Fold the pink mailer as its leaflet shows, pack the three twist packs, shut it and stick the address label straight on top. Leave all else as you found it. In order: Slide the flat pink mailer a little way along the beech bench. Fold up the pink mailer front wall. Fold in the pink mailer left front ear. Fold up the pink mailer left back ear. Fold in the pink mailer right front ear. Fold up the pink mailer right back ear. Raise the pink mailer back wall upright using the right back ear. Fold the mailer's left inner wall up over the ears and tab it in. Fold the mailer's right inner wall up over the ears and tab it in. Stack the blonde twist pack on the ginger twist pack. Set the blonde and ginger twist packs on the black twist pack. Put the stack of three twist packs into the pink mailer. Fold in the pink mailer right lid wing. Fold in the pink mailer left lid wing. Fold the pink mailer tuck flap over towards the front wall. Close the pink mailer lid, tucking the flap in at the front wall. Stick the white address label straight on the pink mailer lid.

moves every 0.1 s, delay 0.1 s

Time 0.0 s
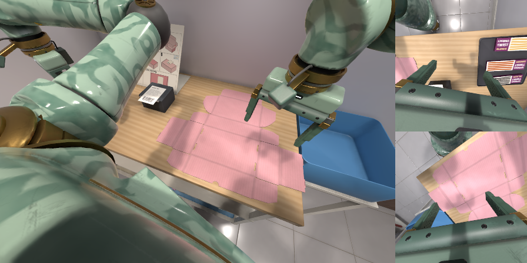C553 R544566297499600500422499562110e593508245 L401571340500600500421500562110e473526340 E538553

hold
R500496499 L500497499
R499489499e496486496 L499490499e499493498
R499481499e493476494 L499482499e498486496
R499477498501500499500e493474494 L499478498e498483495
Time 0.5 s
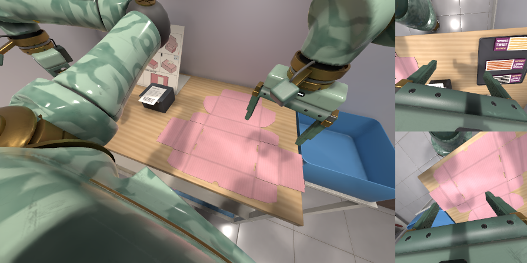C554 R544564298499600500422499562110e592505244 L402570341500600500421500562110e473525340 E538553

R499478498e495477495 L499478498e499483495
R500479500500500500500e494477495 L500478500e499481494
R500481500e495478496 L501481500e499483495
R500480500e495478496 L501480500e499483495
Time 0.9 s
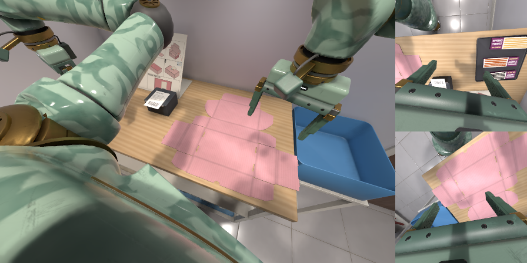C553 R546563300500600500422500562110e592504245 L404570344500600500421500562110e475526340 E538553

R501481500e495478496 L500480500e499483495
R501486500e496481497 L500484500e499487496
Re497488499 Le500495497
hold
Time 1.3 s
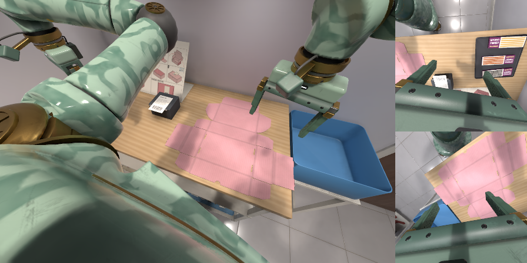C553 R549566303500600501422500562110e592505246 L406572346500600500421500562110e477530341 E538553

hold
hold
hold
hold
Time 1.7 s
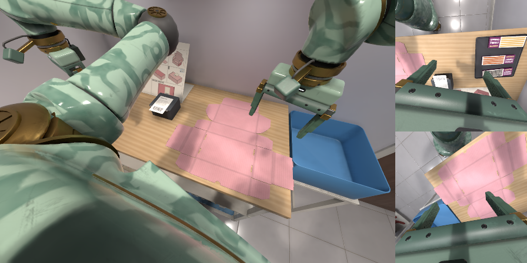C553 R548566303500600501422500562110e592505246 L406572346500600500421500562110e477530341 E538553

L500499500 B497504507
R500499500 B492510519
R497498500499500500500 B486517533
B480522545
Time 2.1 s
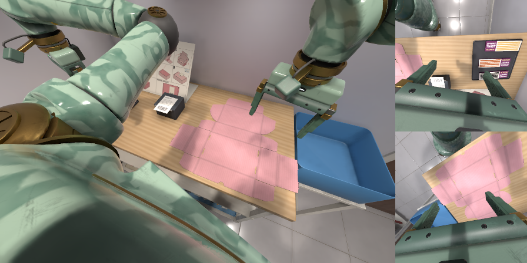C553 R548566303499600500422499562110e591505246 L406571346500600500421500562110e476530341 E538553

B476526552
B475528556
B476527555
B478525550
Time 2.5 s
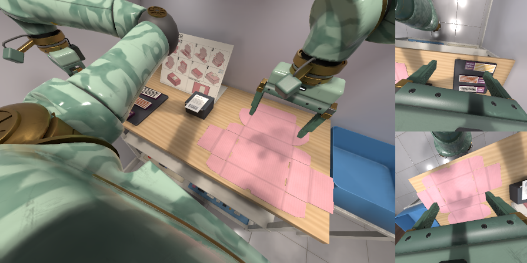C554 R549566303500600500422500562110e592505246 L406572346500600500421500562110e477530341 E538553

B482521540
B488514527
B494507513
hold
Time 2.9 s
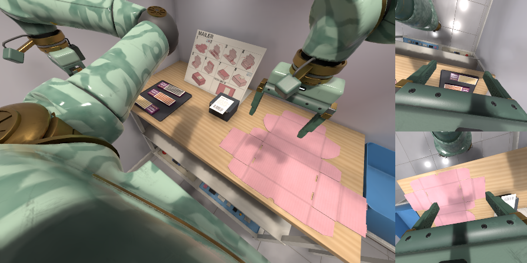C553 R549566303500600500422500562110e593505246 L406572346501600500421501562110e478530341 E538553

hold
hold
hold
hold
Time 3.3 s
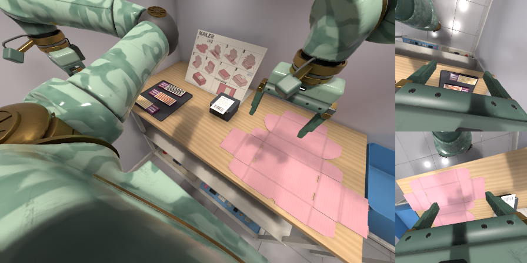C553 R549566303500600500422500562110e592505246 L406572346500600500421500562110e477530341 E538553

hold
E499500
E484498
E455495
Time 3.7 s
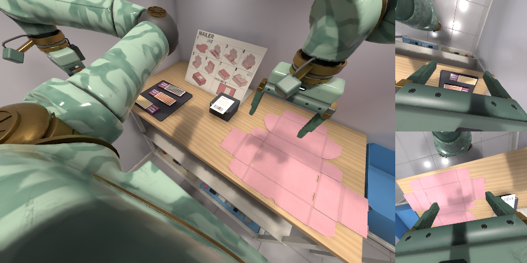C553 R548566304499600500421500561110e591505247 L405572345500600500421500561110e476530341 E537553

E421492
E392489
E379487
E383487
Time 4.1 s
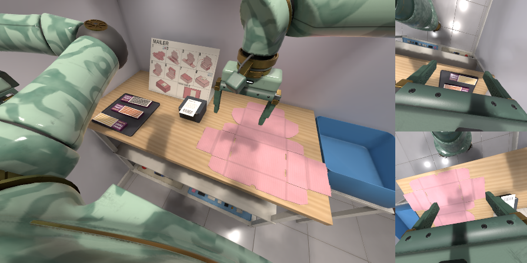C551 R516567316500600500403500526110e578506281 L368573300500600500403500526110e435531323 E515551

E406490
E441494
hold
hold
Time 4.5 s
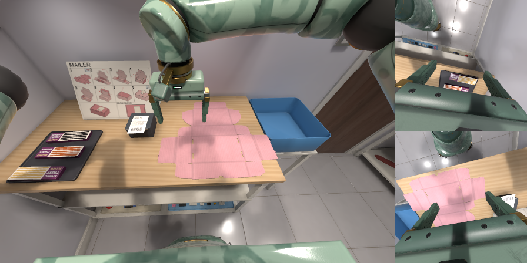C549 R487568317500600499400500494110e557506303 L352573254500600500400500494110e409531297 E496549

hold
hold
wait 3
R499500498499500501500
R496500495498501503500
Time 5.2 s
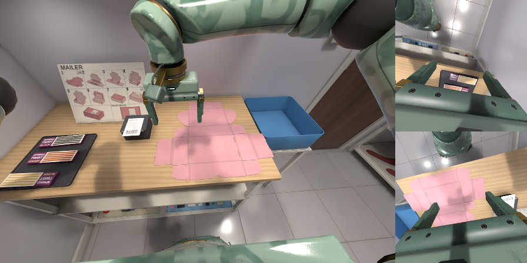C549 R486568317499600499400499493110e556507304 L352573252500600500400500493110e408531296 E495549

R492501492496503505500
R488501487493504508500e503506503
R483500483490506511500e505509504
R479497479487508514500e508512505
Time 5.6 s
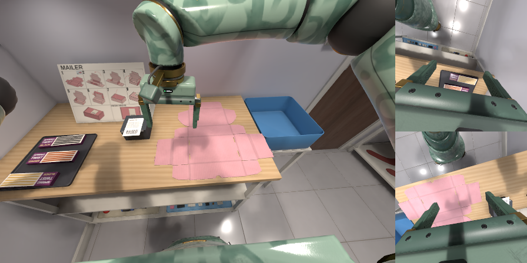C549 R481568312488599490401488500110e558510306 L352574252500600500400500493110e408532296 E495549

R476494475484510517500e509515506
R473489472480513518500e511520507
R471482470476516520500e514523507
R470473471472518521500e514526507
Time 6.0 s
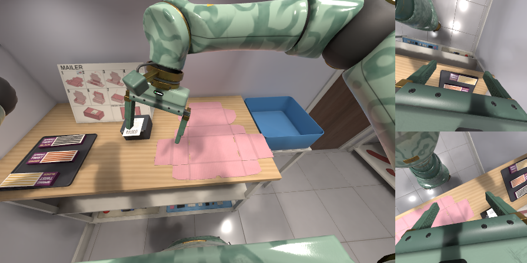C549 R469563300459586469409466524110e562517308 L352573252500600500400500493110e408531296 E495549

R470463474467520521500e517528506
R473453480462522521500e517530505
R478444489456524520500e518534504
R485438500451525519500e520536502
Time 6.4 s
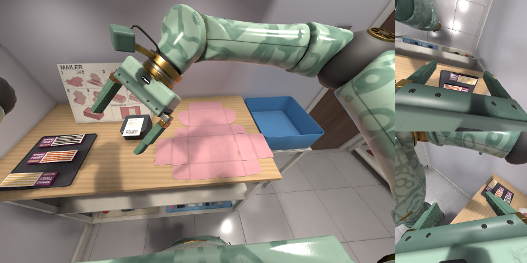C549 R457544292425546452436468570110e569529310 L352573252500600500400500493110e408531296 E495549

R493434515446525518500e523537499
R503434530441524517500e523539497
R514440545437523516500e522541495
R525451559434521516500e523540492
